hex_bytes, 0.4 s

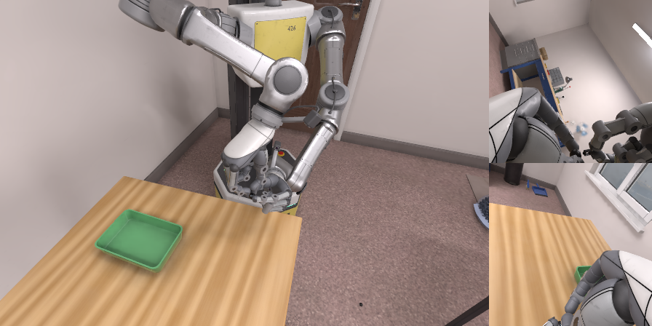R 9 391 374, 11 99 -6, -87 6 -48, 0, tips 18 43 123, 19 60 125, 7 47 78, -11 43 69. L 19 418 380, -72 -38 -58, -63 1 77, 0, tips 17 -39 134, 19 -61 135, 7 -49 68, -11 -47 60. Camera 1273, 0 64 76, 100 1 0

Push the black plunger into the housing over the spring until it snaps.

7FE7F08217797877C5FFF800800800800800800800800800800800800800800800800800800FFF800800800800800800800800800800800800
